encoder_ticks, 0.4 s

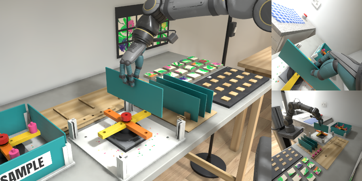R joints 4 27 -7 75 42 75 -90, 541 37 178, 1 1 -100, 34 94 2, 0, tips 12 31 104, 19 42 106, 5 43 105. Torso joints 525. Base. Camera 236 645 478, 39 -81 -43, -90 -43 0
2092,2358,1969,2900,2529,2897,1021,0,12,31,104,19,42,106,5,43,105,525,0,0,2048

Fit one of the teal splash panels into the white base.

1954,2462,2004,2767,2511,2801,1174,0,15,45,99,18,35,103,4,38,102,525,0,0,2048
